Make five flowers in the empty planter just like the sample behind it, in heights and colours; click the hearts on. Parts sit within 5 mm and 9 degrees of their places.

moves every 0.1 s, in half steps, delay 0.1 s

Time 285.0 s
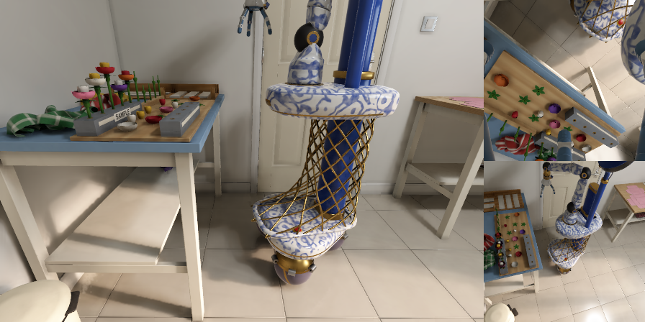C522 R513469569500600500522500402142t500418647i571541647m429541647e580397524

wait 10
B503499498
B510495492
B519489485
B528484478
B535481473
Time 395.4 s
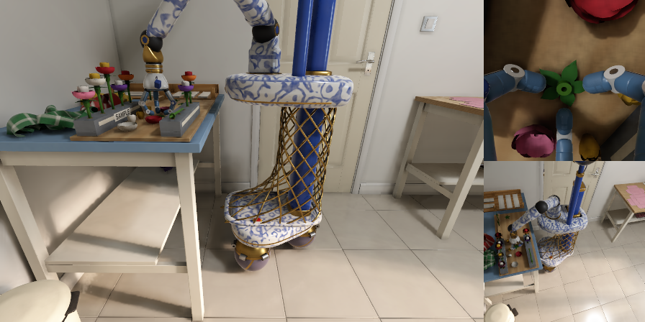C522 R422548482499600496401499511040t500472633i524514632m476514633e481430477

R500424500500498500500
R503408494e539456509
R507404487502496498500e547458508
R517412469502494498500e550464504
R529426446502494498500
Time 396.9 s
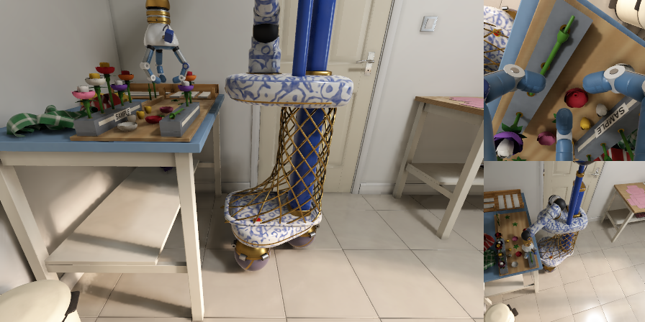C522 R447516434500600500400500499040t500472633i524514632m475514633e513421469

R517510467
R507506489
R502500498
hold
hold
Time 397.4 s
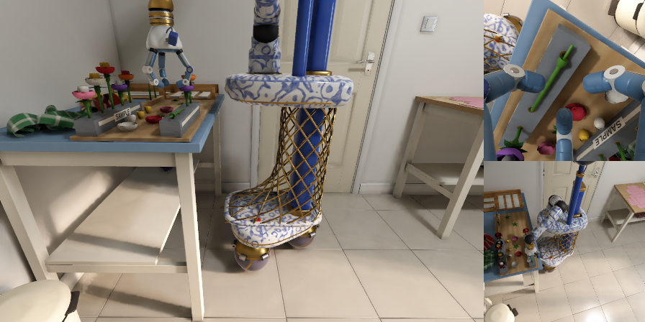C522 R450518428500600500400500499040t500472633i524514632m475514633e514424467

R498520502
R496542502
R496564500
R496576502e490540479
R498566502
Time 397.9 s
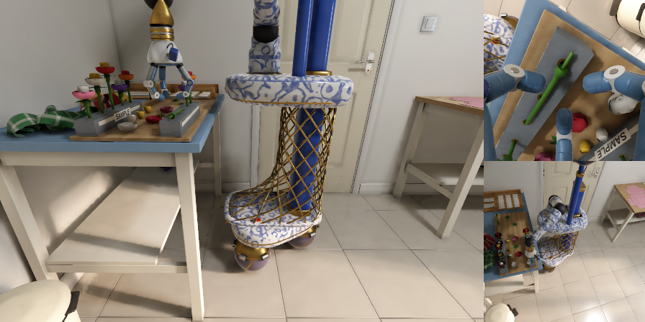C522 R449528428500600500400500499040t500472633i524514632m475514633e512428465

R500548500
R500530500
R500522500
R500510500
R500502502
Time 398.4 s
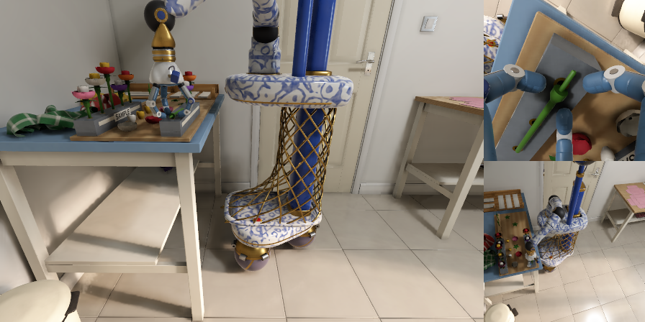C522 R449539428500600500400500499040t500472633i524514632m475514633e510434462

hold
hold
Rt500505500i498499501m503498500
Rt500507500i496498501m505497500
Ri496498500
Rt500504500i495497500m505497500
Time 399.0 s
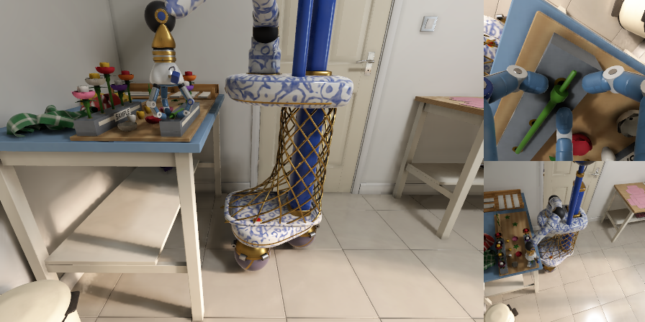C522 R449539428500600500400500499037t500474633i524514633m477513633e510434462

Ri495497500m505497500
Rt500502500i495497500m505497500
Rt500503500i495497500m505497500
Rt500504500i495497500m505497500
Rt500504500i495497500m505497500
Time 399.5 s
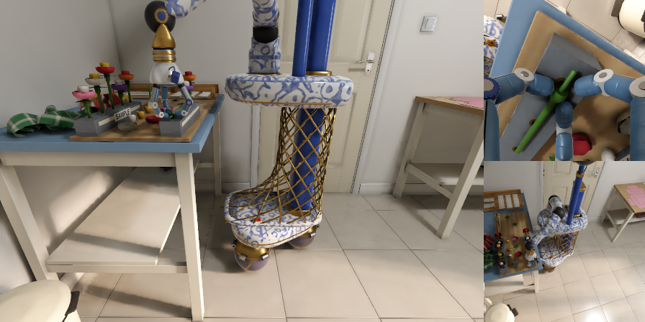C522 R449539428500600500400500499021t500480633i516509633m485509633e510434462

Rt500504499i495497499m505497499
Rt500499499i495497499m500500499
Ri495497500
hold
Rt500501499i500500499m501499499
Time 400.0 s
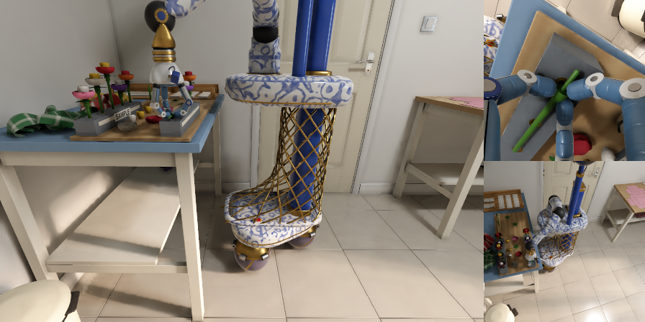C522 R449539428500600500400500499013t500482633i510506633m488508633e510434462

Rt500504498i498499497m504497497
Rt500506498i496497496m507496496
Rt500505498i496498497
R500492500m505496497
R500484500i497497498
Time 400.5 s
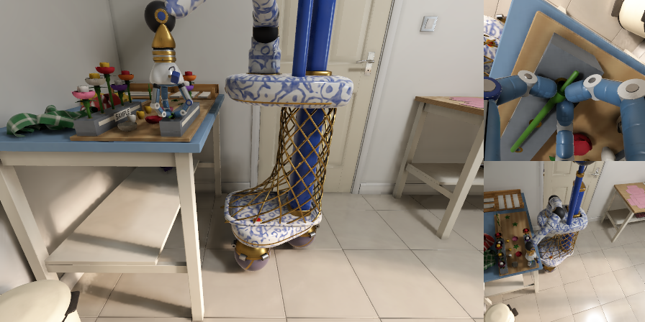C522 R449539428500600500400500499011t500483632i508505632m488508633e510434462

R500480500
R500478500
R500466500
R500450500
R500434500
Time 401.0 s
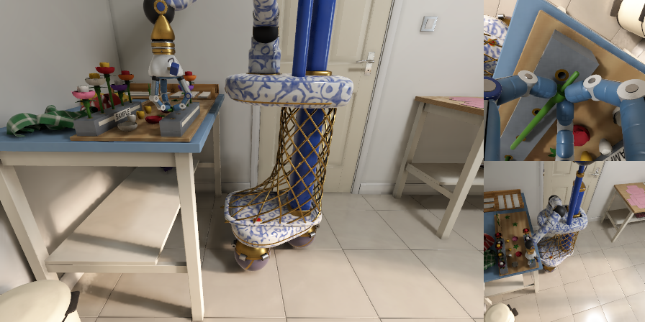C522 R449533428500600500400500499011t500483632i507505632m488508633e511431463

R500428500e515470515
R500430500i498497498m506495495e513474513
R500442500i497497498e509478513
R500466500t500505497i496496497m507494494
R500490500t500504498i497497498
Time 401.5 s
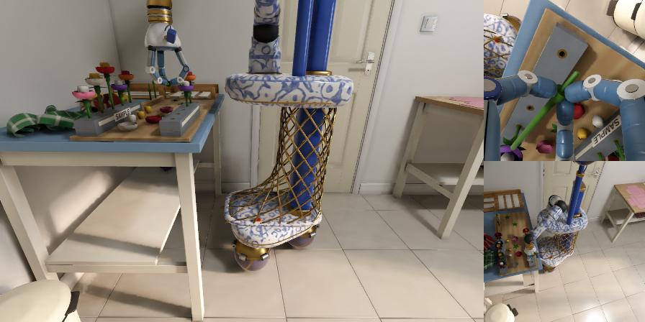C522 R449517428500600499400500499010t500483632i507505632m488508633e514423467

Ri498497498m505495495
Ri499497499
hold
R500498502502494500500
R500496502506488501500
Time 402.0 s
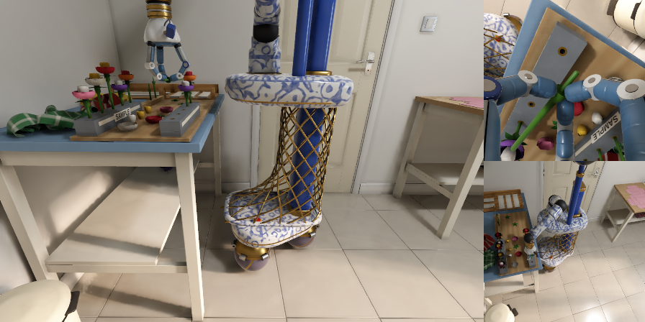C522 R449514428500600500400500499010t500483632i508505632m488508633e514423468

R500492504510480499500
R500490504512474497500
R497490506512470497500
R497490508514468497500
R499490506514468497500
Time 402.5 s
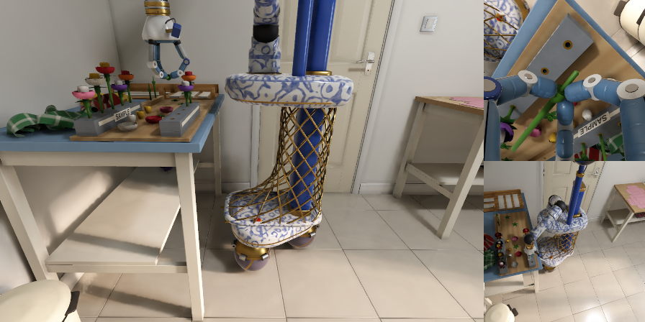C522 R449512429501600509402502480010t500483632i508505632m488508633e513424467

R499490506514468495500i498497498m507494494
R499490506514468495500t500505497i497497497
R497490508514470495500i498497498
R499490508515470493500i497497498
R499490508515468493500i498497499e495516492
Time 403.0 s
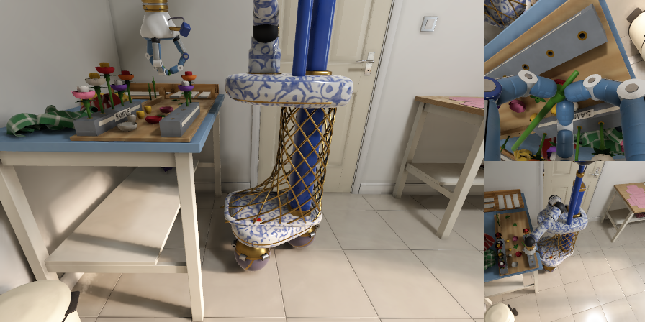C522 R448510431500598521412510454010t500483632i508505632m489508633e510426466

R499490508515468493500t500504498i499498499m506494494
R501492506515470493500i498497499
R499492508517470491500i498498499
R499492508517470491500
R499492508515470491500i499498499m505494495
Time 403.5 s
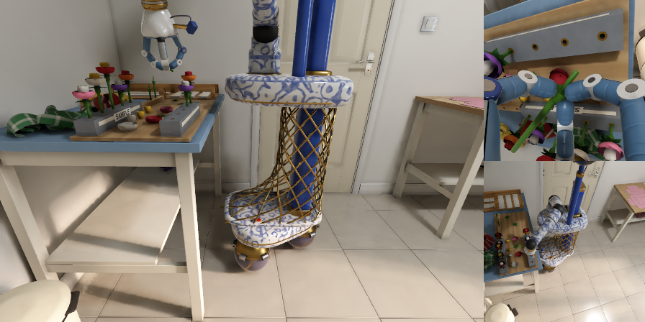C522 R448507434498593536432525431010t500483632i508505632m489508633e509430464

R501492510515470491500i498498499m506494494
R501492510515470489500
R501492508517470489500t500505497
R499492508517470489500i497497498m507493493
R501492510515470487500
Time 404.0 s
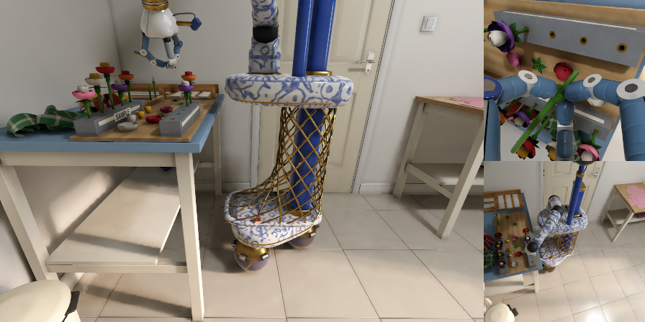C522 R448504437494588548456541420010t500483632i508505632m489508633e508432463

R501494510515472487500
R501494510517472489500
R501494510517472487500
R501494510517472487500
R501494510517472487500e509510493
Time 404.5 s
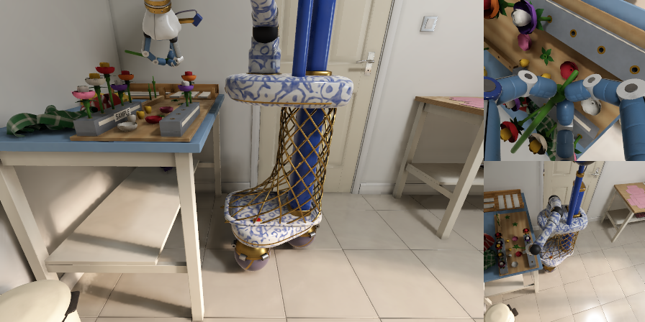C522 R448502440490581558485557419010t500483632i508505632m489508633e507434463

R503494510517472485500e511510493
R503494512519474486500
R501496512519474486500
R501496512519474486500i498498499
R503496512519474486500
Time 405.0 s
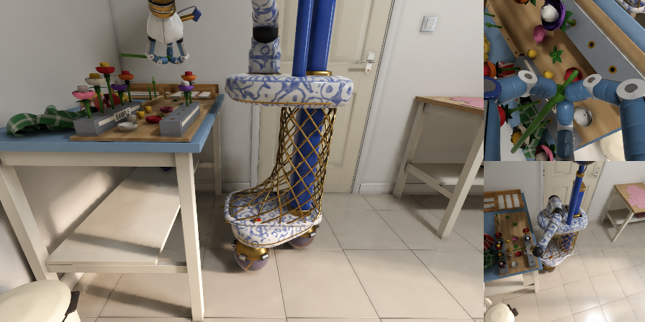C522 R448501442484573567510568428010t500483632i508505632m489508633e509436461

R503498512517474485500i497497498m508492492
R503498510517474485500
R503496512519476484500
R503496512521476484500
R503498512521476484500
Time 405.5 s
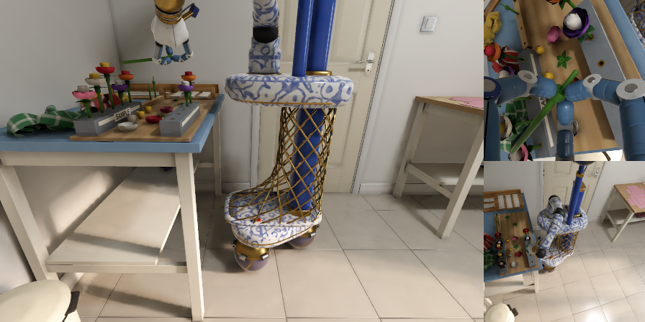C522 R449500446476562574539576449010t500483632i508505632m489507633e511436461

R503498512519476484500i498498499m507493493
R503498512519476484500i497498498m507492492
R503500512521476484500i498498499m507493493
R503500512521478484500i497498498m507492492
R501500512521478484500i498498499m506493494
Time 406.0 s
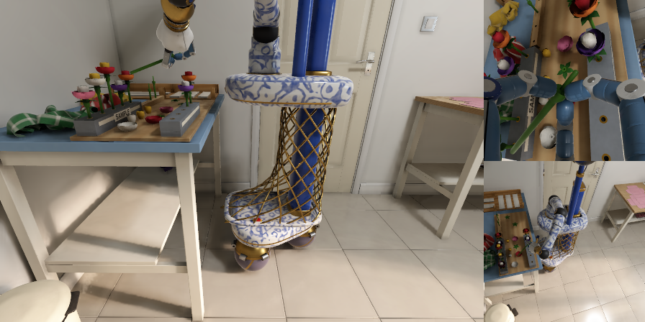C522 R449499450468552579560576475010t500483632i508505632m489507632e514436460

R501500512521478484500m507492493
R503500514523480484500m506493494
R503500514523480484500i497498498m507493493e518502498
R503502512524480482500t500504498i499499499m505494495
R503502512523480484500
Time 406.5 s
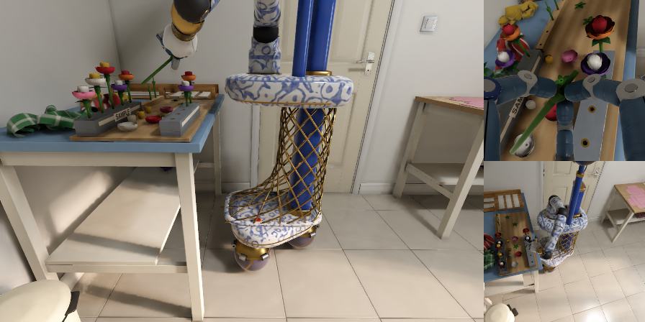C522 R450499453460541582573568501010t500483632i508505632m489507633e518436460

R501502512523480484500
R501502514523480484500
R501502514525482484500t500505497i498499499
R501504514526482482500
R501506512526482482500
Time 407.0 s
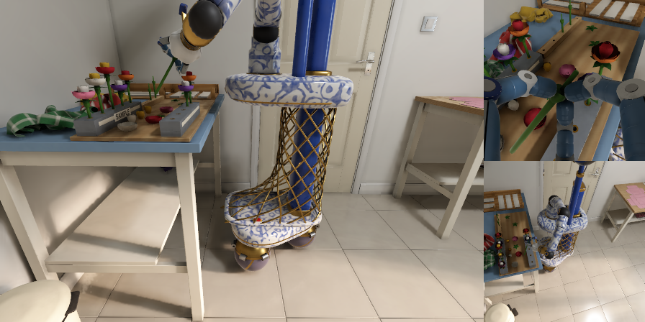C522 R450499457450529582580550532011t500483632i508505632m488507633e521435460

R501504512525484484500
R503504512525484484500t500504498
R503506512525484484500
R501506514527484484500
R499506514527484484500e514504497
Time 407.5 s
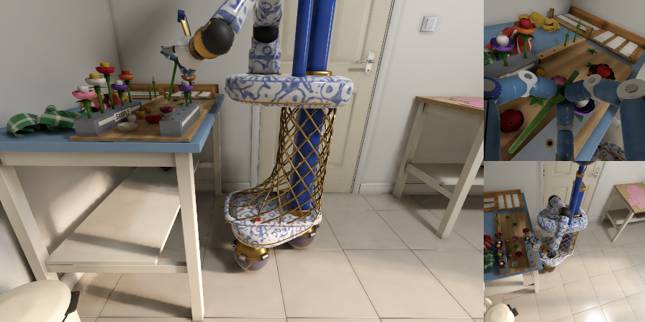C522 R450500459442519579580529552011t500483632i508505632m488507633e523435460

R501506512527484484500
R503506512527486486500t500505497i498498499m506494494
R499506512525488488500i499498499m505494495
R499504508519490490500
R499504506513494493500
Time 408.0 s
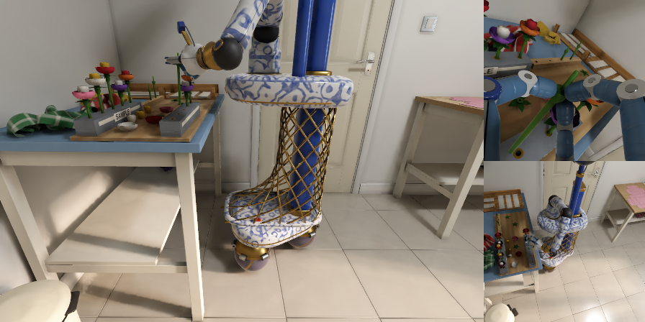C522 R449502463432507573573500568011t500483632i508505632m488507633e525436459

R500502504508498497500
hold
hold
R500508500
R500518502
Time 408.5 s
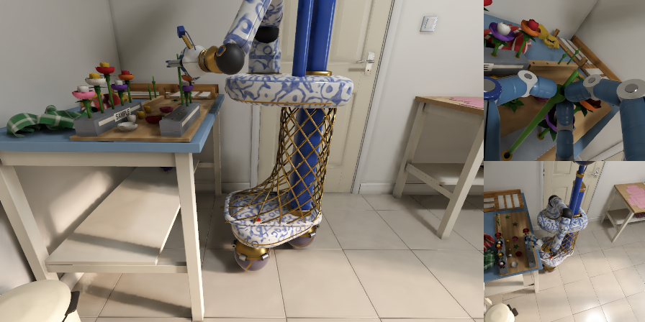C522 R449502464430504572571493570011t500483632i508505632m488507633e526437459

R500518502
R500514500
R500512500
R500512500
R502514498500498502500
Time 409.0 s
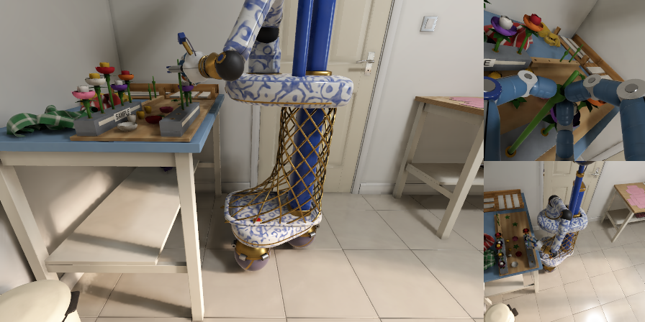C522 R449507464430504572571493570011t500483632i508505632m488507633e525440458

R504518496502498502500
R504522496504500502500
R502524498504500502500
R500520500502500502500
R500514500
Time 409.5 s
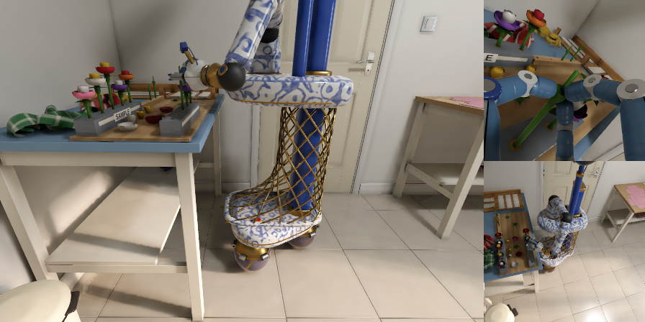C522 R450512463430501571571493570011t500483632i508505632m488507633e525446456

R500508500
hold
hold
Rt500503498i499499499m504496496
Rt500501500i500499500m501499499
Rt500499500i501500500m499500500
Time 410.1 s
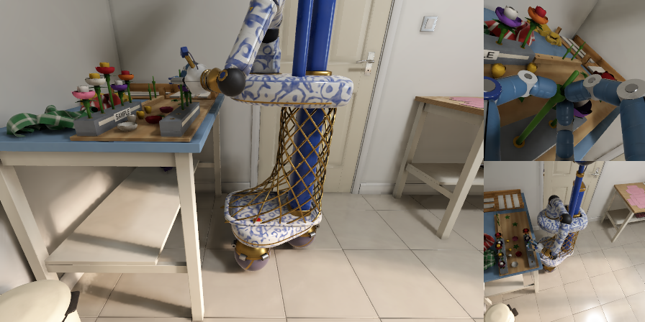C522 R450514463430501571571493570011t500483632i508505632m488507633e525448455

Rt500498500i501501500m499501500
Rt500498500i502501500m498501500
Rt500497500i503501500m497501500
Rt500495500i508504500m494503500
Rt500495500i510506500m493503500
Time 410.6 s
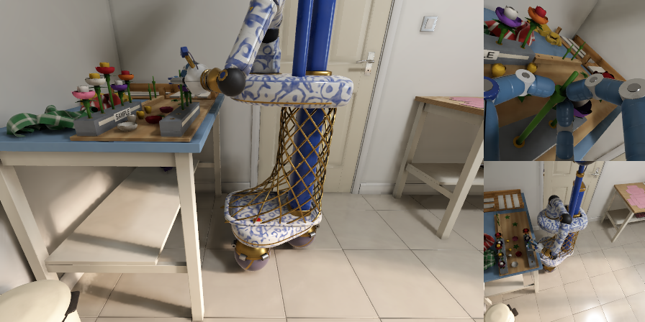C522 R450514463430501571571493570015t500480633i510506632m486508633e525448455

Rt500498500i509505500m495503500
hold
hold
hold
R502500498
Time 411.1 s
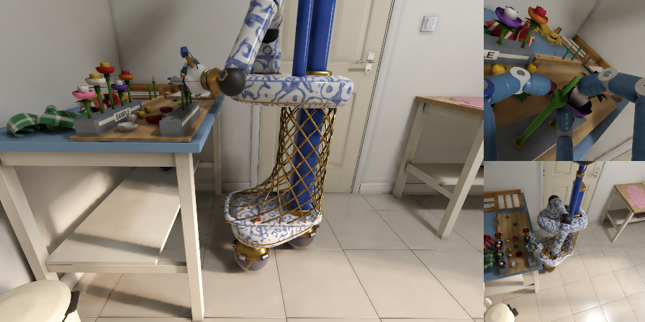C522 R450514463430501571571493570030t500477633i520512632m480512633e525448455

R507500493
R513500487
R522496478
R527492472
R518492481496504502500e510504499
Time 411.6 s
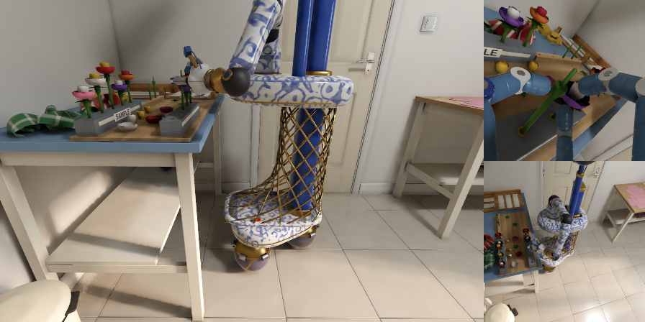C522 R454513459430501571571493570030t500477633i520512632m480512633e526448455

R503490494490510503500
R492484497484514503500
R488478497480518504500
R486476497475522506500
R484476497473524508500
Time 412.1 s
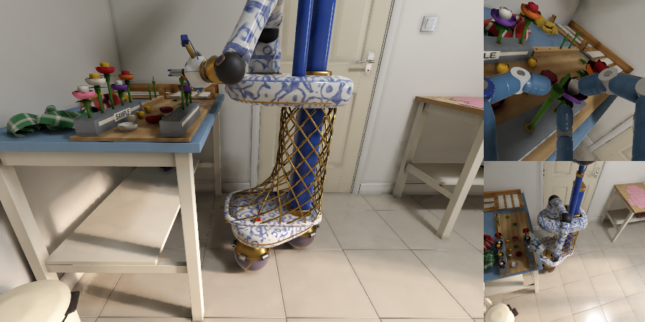C522 R454510457437508577578502563030t500477633i520512632m480512633e524446455

R484474499475524510500
R486476499475524510500
R484476499475524510500
R482476500477524510500
R480480502477524510500
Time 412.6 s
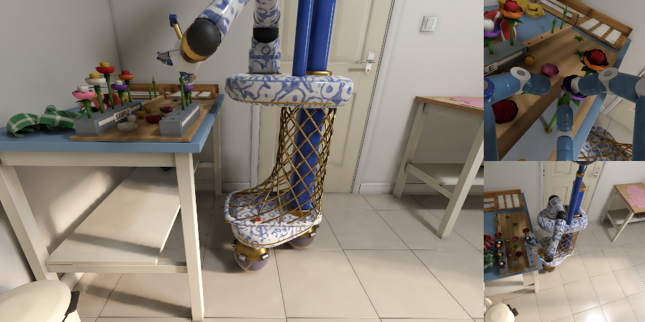C522 R450503457456525586589524539030t500477633i520512632m480512633e516442458

R480480504477526512500
R477482508479526512500
R475486510479526512500
R475490512479526512500
R475494512479526514500
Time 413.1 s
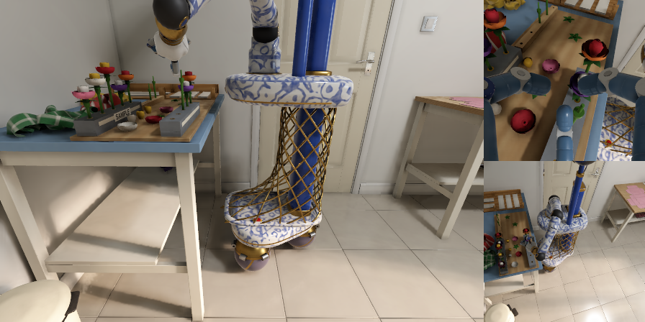C522 R445499458474539588591540510030t500477633i520512632m480512633e507439460

R477500514481526514500
R479502514481526512500e477498508
R479504516481526512500
R479506516481528514500
R478508518483528515500
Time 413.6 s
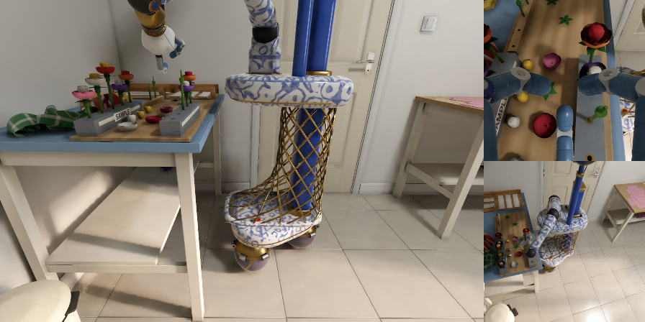C522 R439500462489553584584550479030t500477633i520512632m480512633e500438463

R481510516483528515500
R484512517483528515500
R484512517485528515500
R483512517485528515500
R483512517485528515500
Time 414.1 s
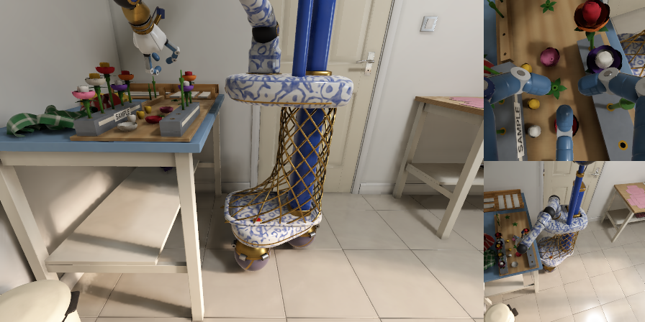C522 R435504467503564576567556451030t500477633i520512632m480512633e493436466

R484512517485528515500
R484512517485528515500
R484514517487530515500
R484514517487530515500
R484514517487530515500
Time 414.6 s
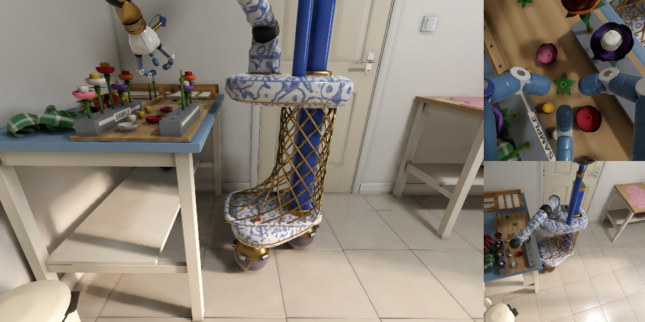C522 R430508471512575565542556428030t500477633i520512632m480512633e488434470

R484516517487530515500e493492509
R487516515487528515500
R489516513489530515500
R487516515489532515500
R487520515489530515500
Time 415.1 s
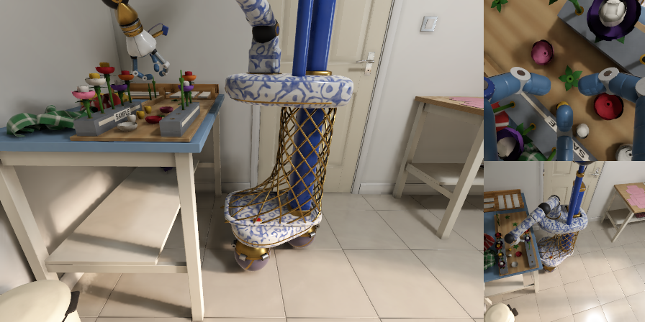C522 R427513474517584552511550414030t500477633i520512632m480512633e485431473

R489520513489530515500
R491518511489530513500
R491520511489532513500
R493522511489532513500
R493522511489530515500
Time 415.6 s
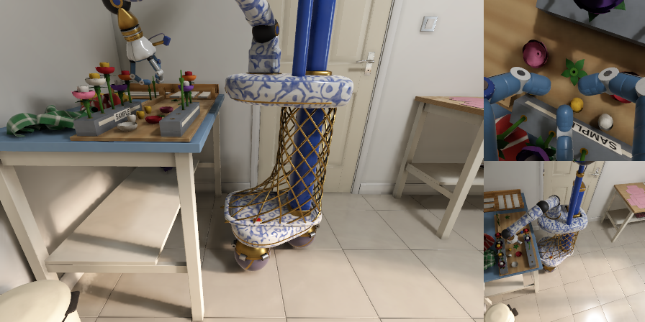C522 R424519477519591537479541411030t500477633i520512632m480512633e483429476

R493522511491530515500
R495522510491532513500e502496502
R495522508489532513500e502496502
R495522508491532513500
R497522508491532513500
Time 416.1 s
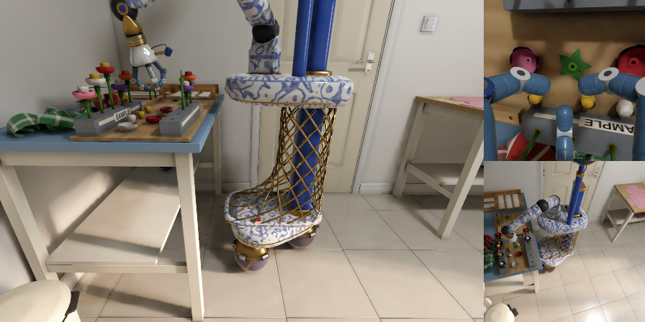C522 R422526479516596523449528419030t500477633i520512632m480512633e483427478

R497524506491532511500
R499524506491532511500
R499526506491532513500
R500524504491532513500
R500524504491532511500
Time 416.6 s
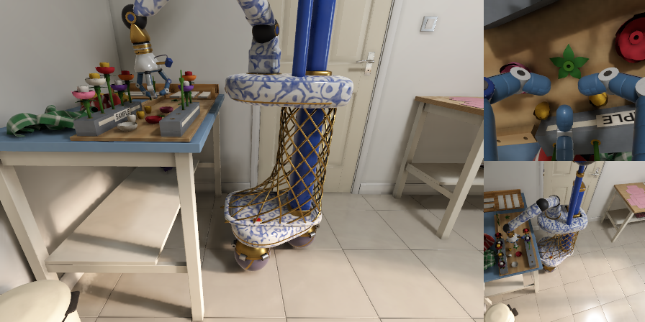C522 R422533481510599511424515437030t500477633i520512632m480512633e483426479

R500524504491532511500
R502524504491530511500e504500496
R502522504491528509500
R502516502493522507500
R500510502495514506500
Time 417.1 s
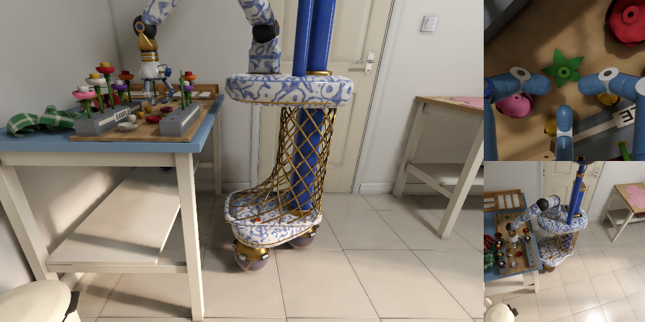C522 R422539481503600502409503459030t500477633i520512632m480512633e484425479

R500504502498508504500
hold
R500500500
hold
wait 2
R502522500t500502499i499499499m502499499
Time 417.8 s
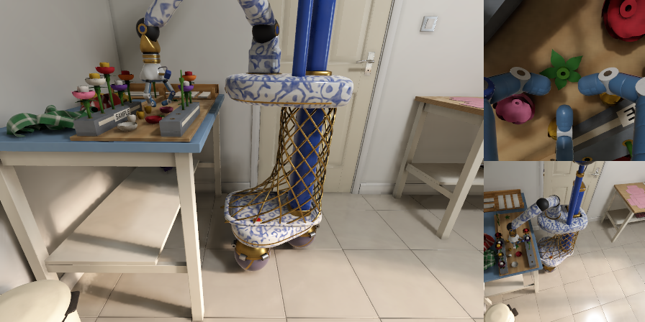C522 R422540481500600500406500465030t500477633i520512632m480512633e484425479

R504544498t500506497i494496497m507496496
R502542498t500502500i499499500m502499499
R500528500t500505498i494497497m506496496
R500516500t500498502i501501502m498501502
R500510500
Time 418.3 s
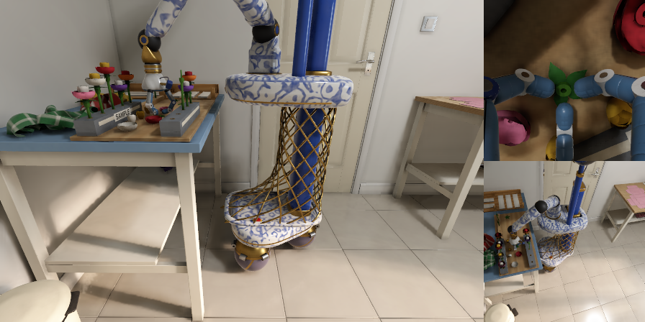C522 R422549481500600500406500465020t500482631i516509630m485509630e481429478

hold
hold
hold
R500500500t500506500i496498500m504498500
hold
Ri496498500m504497500
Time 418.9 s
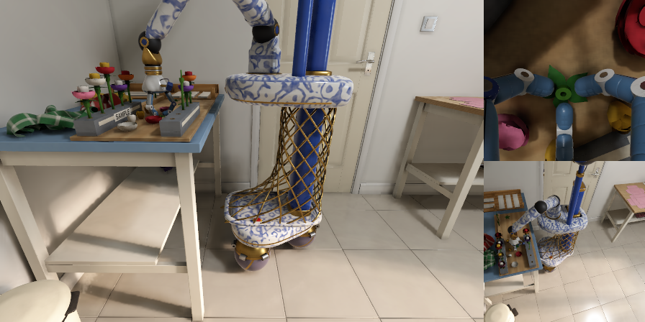C522 R422550481500600500406500465021t500482633i516509633m484510632e480430478

Rt500504500i496498500m504497500
Rt500504500i496498500m504497500
Rt500504500i496497500m504498500
Rt500499500i496497500m500501500
Ri496497500m499500500
